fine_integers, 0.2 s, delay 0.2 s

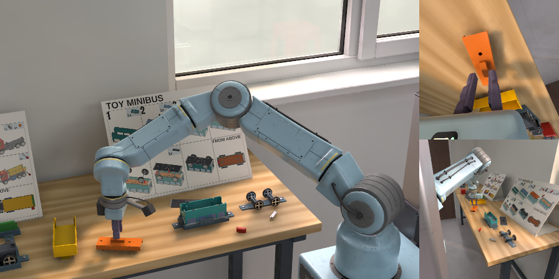R 579 -338 53, 0 -1 -100, 43 90 -1, 22. Camera 876 1131 1016, -32 -85 -43, -94 35 0
57927,-33800,5286,6840,30628,-118,2161

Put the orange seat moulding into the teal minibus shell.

58002,-33940,3702,6840,30629,-121,2161
